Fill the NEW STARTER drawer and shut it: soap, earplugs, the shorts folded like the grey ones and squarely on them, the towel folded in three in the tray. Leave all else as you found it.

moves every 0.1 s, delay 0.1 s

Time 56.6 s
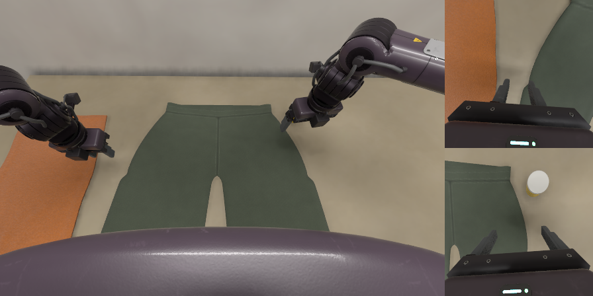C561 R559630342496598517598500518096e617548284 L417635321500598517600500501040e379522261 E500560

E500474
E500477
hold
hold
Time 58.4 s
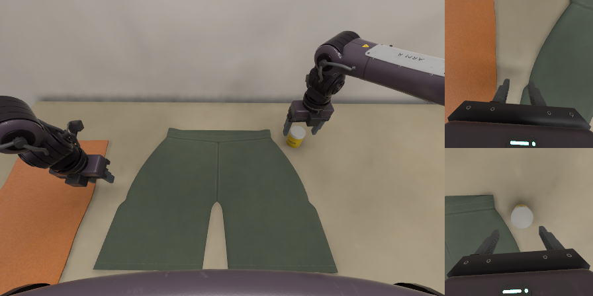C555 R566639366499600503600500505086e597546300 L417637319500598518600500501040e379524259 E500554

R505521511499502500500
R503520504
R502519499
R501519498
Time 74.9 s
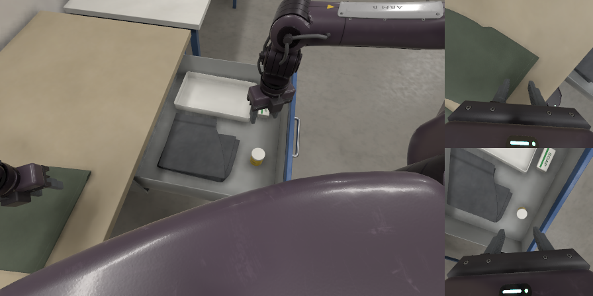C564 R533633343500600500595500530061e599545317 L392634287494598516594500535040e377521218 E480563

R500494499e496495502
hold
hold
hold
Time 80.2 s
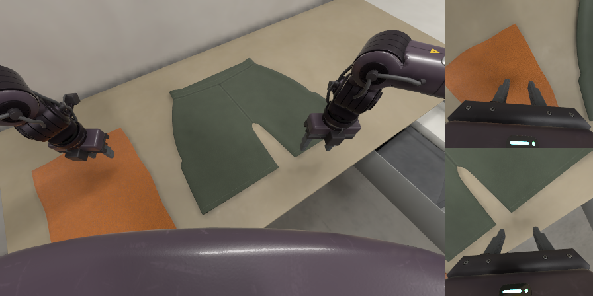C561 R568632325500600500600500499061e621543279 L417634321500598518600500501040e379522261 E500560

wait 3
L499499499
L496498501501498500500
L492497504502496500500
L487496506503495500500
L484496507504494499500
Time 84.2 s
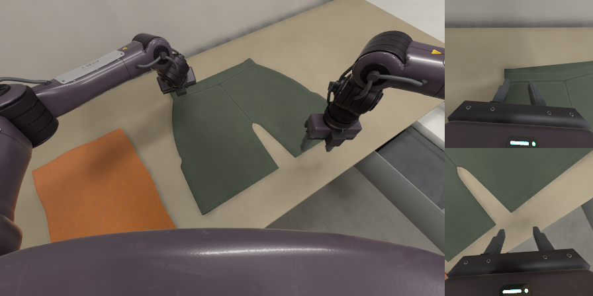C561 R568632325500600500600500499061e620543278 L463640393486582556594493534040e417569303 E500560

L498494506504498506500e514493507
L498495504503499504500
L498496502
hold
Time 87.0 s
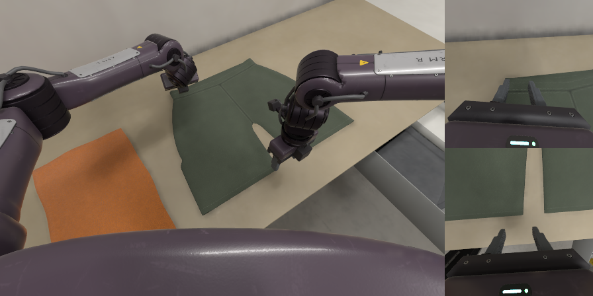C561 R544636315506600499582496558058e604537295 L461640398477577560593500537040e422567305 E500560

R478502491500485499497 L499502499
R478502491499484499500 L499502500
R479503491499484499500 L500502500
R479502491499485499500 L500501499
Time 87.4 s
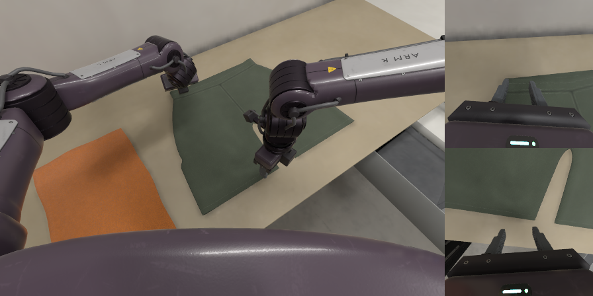C561 R535637312509600500565495576058e594536302 L461642398477577560593500537043e423567305 E500560

R479502491499485499500 L499502499
R479502491500484499500e473499510 L498502499
R479502491500484499500e471491508 L499502499
R479502491499484499500e470489507 L499501499500500500503
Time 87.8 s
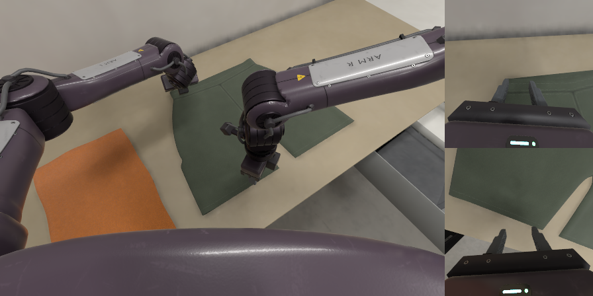C561 R525638308510599501545495589055e583536307 L461643399477577560593500537043e423567305 E500560

R479502491499484499497e470493506 L499501499
R479502491500484498500 L500501500
R480503491500485498500 L500502499
R480502492499485499500 L500501499
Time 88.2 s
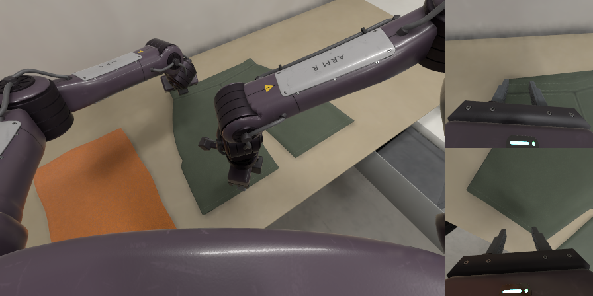C561 R516639305513599503521495598055e570533309 L460644399477577560593500537046e424568305 E500560

R479502491499484499500 L500502499
R479502491499484499500 L500501500
R479502491499484499500 L500501500
R479502491500484499500 L500501500
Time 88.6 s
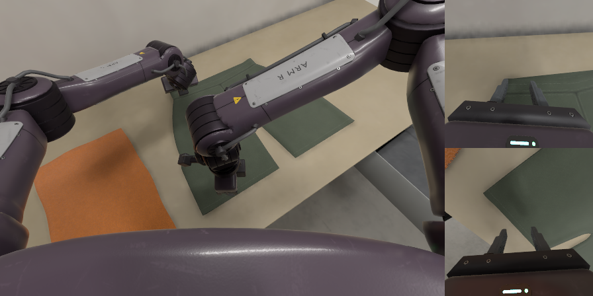C561 R507641301514599504497496600052e558534310 L460645399477577560593500537046e424568305 E500560

R479503491500484499497 L500501499
R479503492499485499500 L500501499
R480502491499485499500e476499496 L500501499
R480502491500485499500e476498495 L501501500
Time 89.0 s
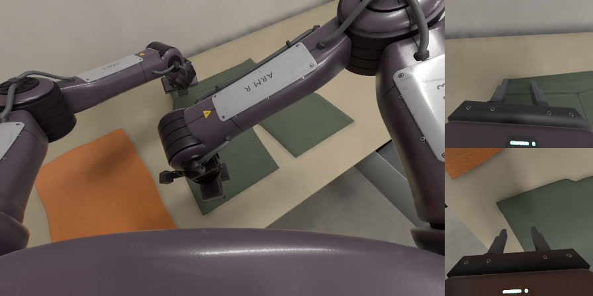C561 R497642298515599507472498596052e547535310 L460646400477577560593500537046e424569305 E500560

R482502493500486499500e479500495 L501501499
R486502494499488499500 L500501499
R490501495500491500500
R493500496500494500500 L501500499
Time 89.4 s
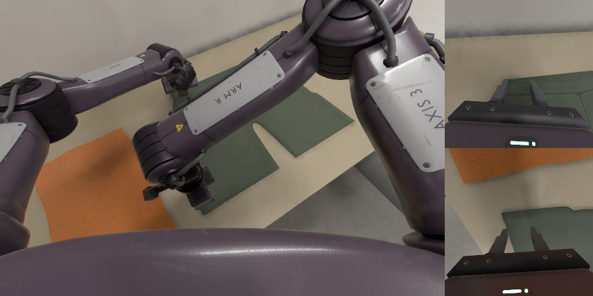C561 R489643295515598509453499588049e537534307 L460647400477577560593500537046e425569305 E500560

hold
R500500498
hold
hold
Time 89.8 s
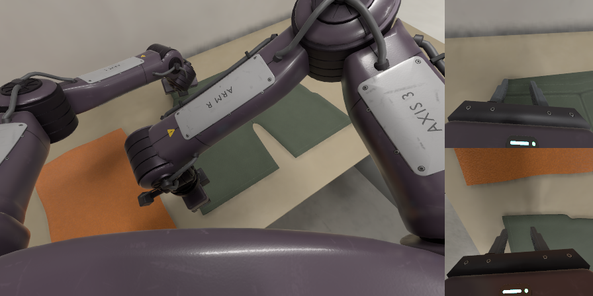C561 R487643294514598509448499585049e535535307 L460647400477577560593500536046e425569305 E500560

R501499499
hold
L502498499
R502499499
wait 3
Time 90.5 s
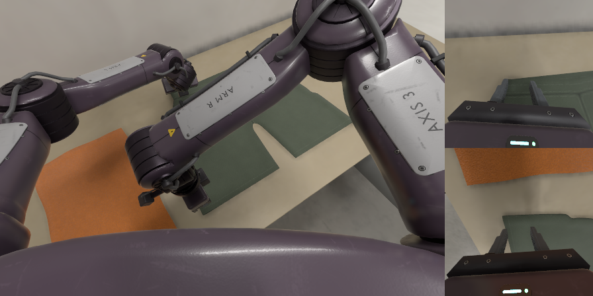C561 R487643294514598509448499585049e535534307 L460647400477577560593500537046e425569305 E500560

R500502498 L500500499
R500505498 L499502499
R500508498 L498505500
R500510498 L497506501
R500512498 L496508501
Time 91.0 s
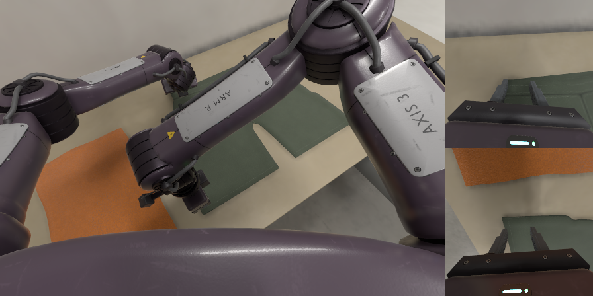C561 R487646294515598509448500585049e534536307 L459648401477577560593500537046e425570305 E500560

R500513497 L496509500
R499513497 L497508500
R499512497e497513500 L498506500
R500511498e502515502 L499505499
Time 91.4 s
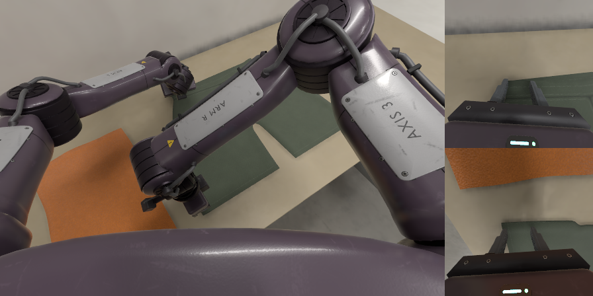C561 R486651293515598509448500585049e532540306 L457653402477577559593500537046e426571305 E500560

R501509499e503514502 L500505499e507500502
R501507499e501510501 L501504499
R501507499 L501503499
R501506499 L501505498
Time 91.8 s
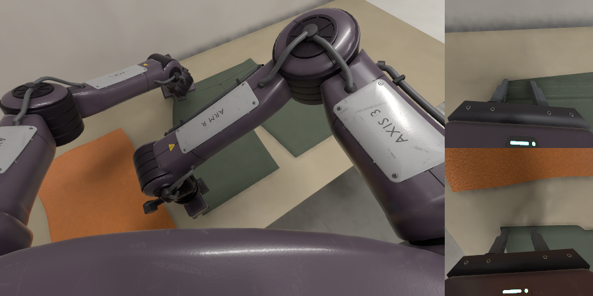C561 R486656293515598509448499585049e532546307 L457655402477577560593500537046e427571305 E500560

R501505499e503509501 L501506498500500500503
R501507499e506515502 L501507498499500500503
Re503513501 L501507498499500501503
R501508499 L501508498499501501503
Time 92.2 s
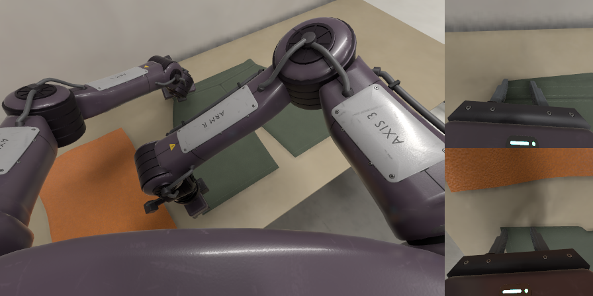C561 R486656294515598509448500585048e533548309 L457655403477576561593499537046e427572306 E500560

L500508498
hold
L500508498498500500500
hold
hold
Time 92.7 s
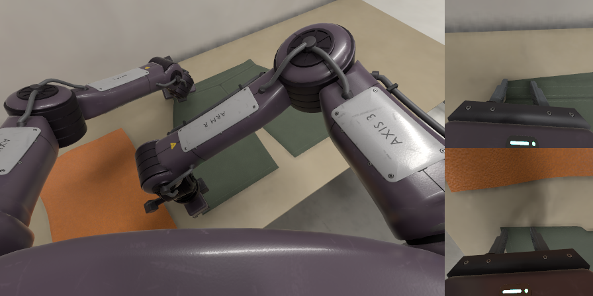C561 R485657294515598509448500585048e533550309 L457656403476576561593499537047e428572307 E500560

R501506499 L500506498
R501505499 L500504498
R501503499 L500503498
R501502499 L500501498
hold
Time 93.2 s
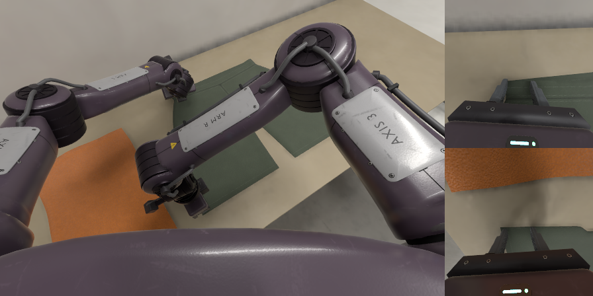C561 R486657294515599509448500585048e533549308 L457655403476576560593500537048e428572306 E500560

L501501498499500500497
hold
hold
L501501498500500500509
hold
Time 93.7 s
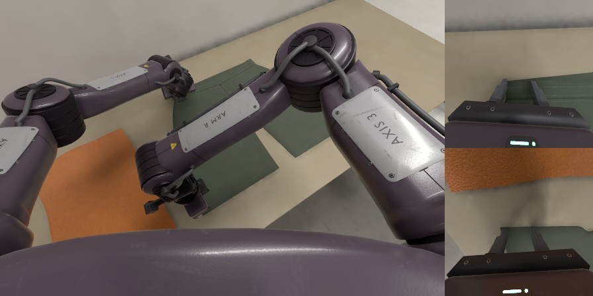C561 R486657293515599509448500585048e534549308 L457655402477577560593500537048e427572306 E500560

hold
hold
hold
hold
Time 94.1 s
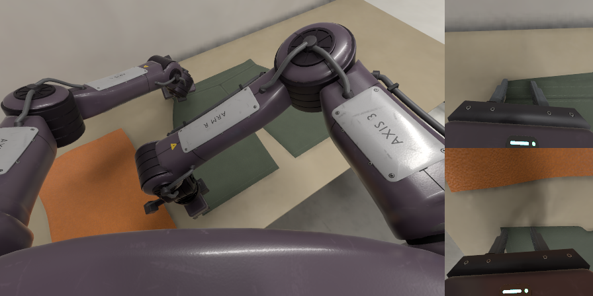C561 R486657293515599509448500585048e534549308 L457655402477576560593499537047e427572305 E500560

hold
R501502499501500500496 L500501498499500501497
hold
hold
hold
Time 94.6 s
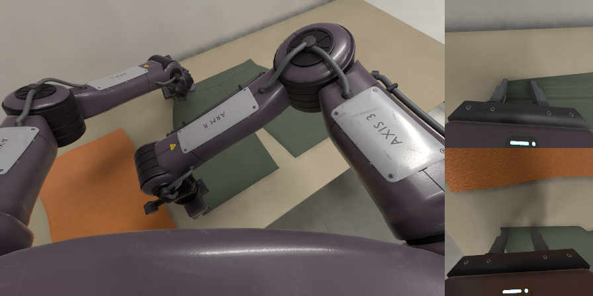C561 R486657293515598509448500585046e533549308 L457655402476577560593500537047e427572306 E500560

hold
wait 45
R501502499500500501495 L500501498500500500495
hold
hold
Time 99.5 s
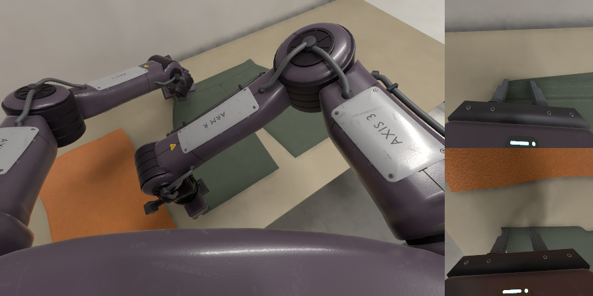C561 R486657293515599509448500585045e533549308 L457655402477577560593499537044e427572305 E500560

hold
hold
hold
R500502500501500500496 L500501498499500501496
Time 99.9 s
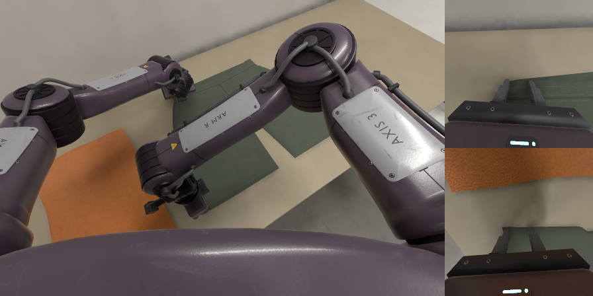C561 R486657293514599509448500585040e534550308 L457655402477576560593499537040e427572305 E500560

hold
hold
hold
R501502500501500501496 L500501499500500500496
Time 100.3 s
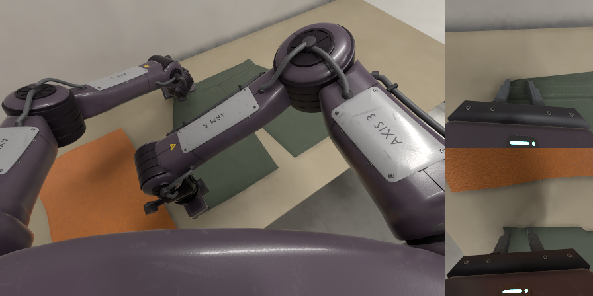C561 R486657293515598509448500585036e533550308 L457655402476577560593500537036e427572306 E500560

hold
hold
hold
R501502500501500500496 L500501498500500501496
hold
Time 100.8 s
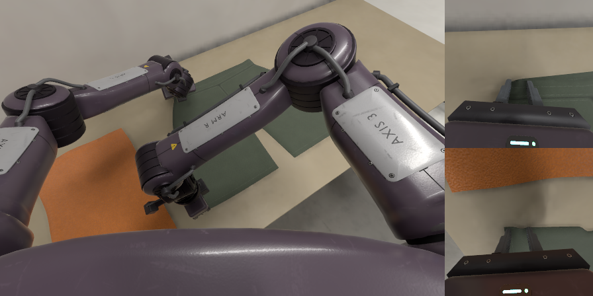C561 R486657293514599509448500585033e534549308 L457655402477577560593499537032e427572306 E500560

R501502500500500500497 L499501498499500500497
hold
R501502500501500500497 L500501499500500501497
L500501499500500501500
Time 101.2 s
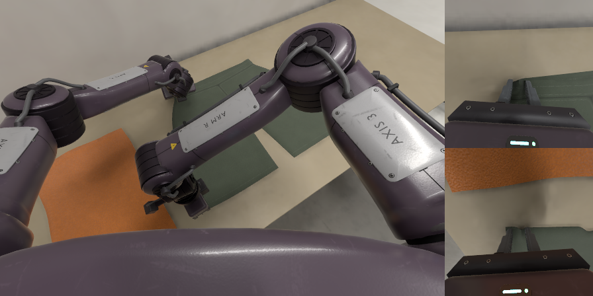C561 R486657293515599509448500585026e533550308 L457655402477577560593499537026e427572306 E500560

hold
hold
R501502500500500501496 L500501498500500500497
L499501498500500500497
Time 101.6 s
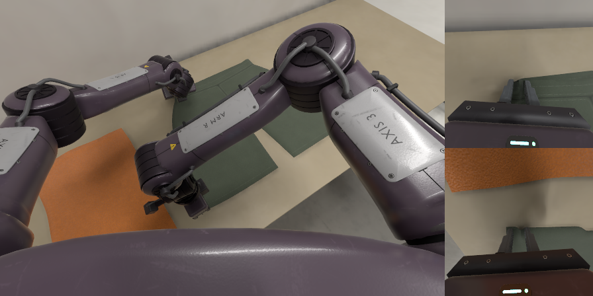C561 R486657293515598509448500585021e533550308 L457655402477576560593499537021e427572306 E500560

R501502499501500500500 L499501499499500501497
hold
hold
L500501498500500500500
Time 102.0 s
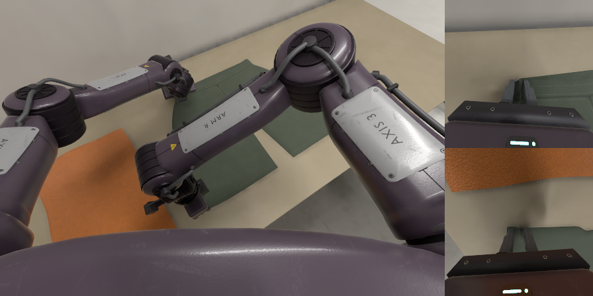C561 R486657293515598509448499585020e533550308 L457655402477577560593500537018e427572306 E500560

R501502499500500500496 L500501498500500500497
hold
R501502499500500500496 L499501499
hold
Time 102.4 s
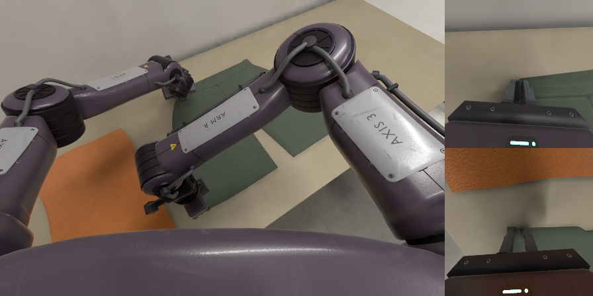C561 R486657293515598509448500585017e533550308 L457655402477577560593499537016e427572305 E500560

hold
hold
R501502499501500500495 L500501499500500501496
hold
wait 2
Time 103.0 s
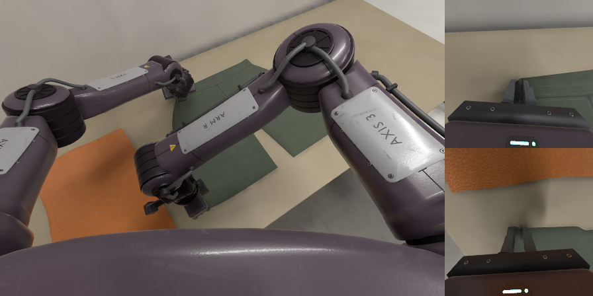C561 R486657293515598510448499585017e533550308 L457655402477576560593500537015e427572306 E500560

hold
L499501498
R501502499500500501496 L499501498499500500497
L499501499499500500497
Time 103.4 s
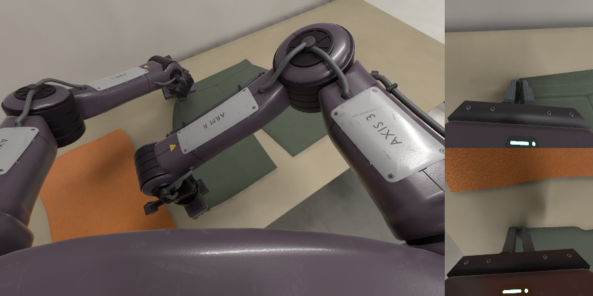C561 R486657293515598510448499585009e533550308 L457655402477576560593500536009e427572306 E500560

hold
hold
R501502499500500500497 L500501499500500500497
R501502499500500500504
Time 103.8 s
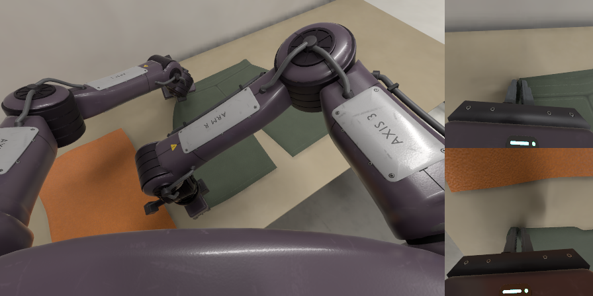C561 R486657293514598510448499585007e533549308 L457655402477577560593500536007e427572306 E500560

R501502499
R501502499500500500490
hold
hold
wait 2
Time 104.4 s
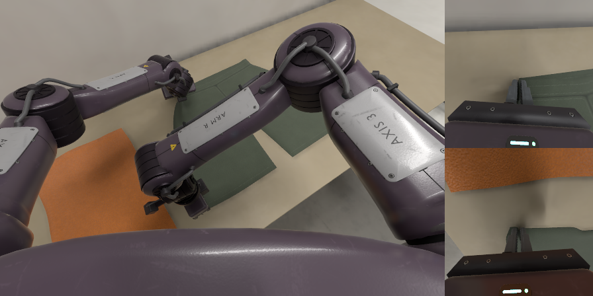C561 R486657293514598510448499585006e533549308 L457655402477577560593499536007e427572306 E500560

hold
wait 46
R503498500 L500500499
R505494502499500501500 L501498499
R507488504 L502496500
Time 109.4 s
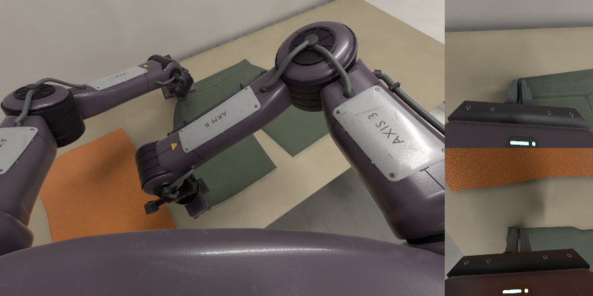C561 R486656294514598510448499585005e534549308 L457655402477577560593499536007e427572305 E500560

R508484505499500501500 L504493501
R509483505499500501500 L505491501
R509482505499500501500 L504491500
R509483506499500501500 L504492500
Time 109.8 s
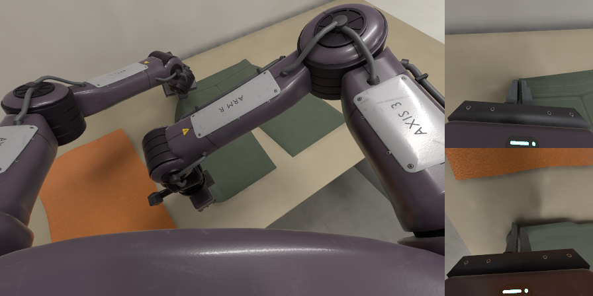C561 R489649296512599508448499585005e540545309 L459653403477577560593500536006e428571305 E500560

R509483506499500501500 L504493501
R509483506499500501500e513482500 L504493501
R509483506e512476499 L504492500
R506487504499500501500e511483499 L503493500
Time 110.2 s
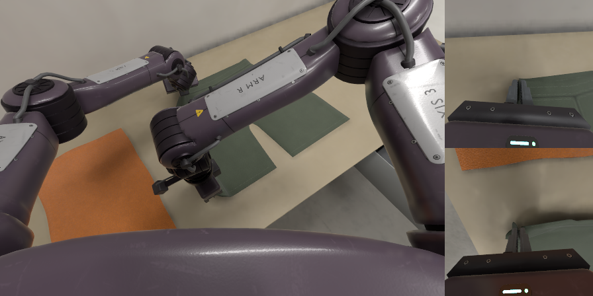C561 R493641299511599507448500585005e546538310 L460649403477577560593500536006e428570306 E500560

R504492502e509492500 L502495500
R503496501e504497500
hold
hold
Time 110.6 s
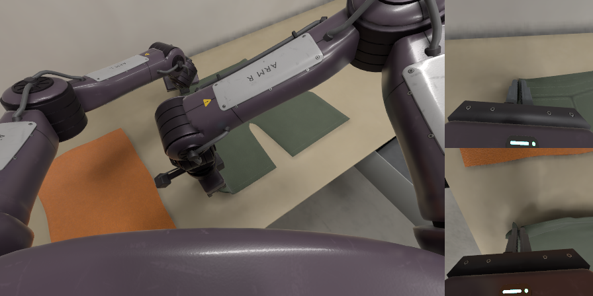C561 R494638301510599506448500585005e549533310 L461648404477577560593500536006e429569306 E500560

L501499498
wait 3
R500500498
hold
R501500499
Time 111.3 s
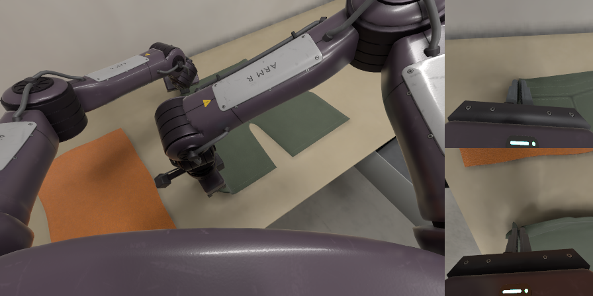C561 R494639301510599506448500585005e549533310 L461648404477577560593500536006e429569306 E500560

hold
hold
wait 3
R503495500500500501500 L501498499
R505491502 L502496499
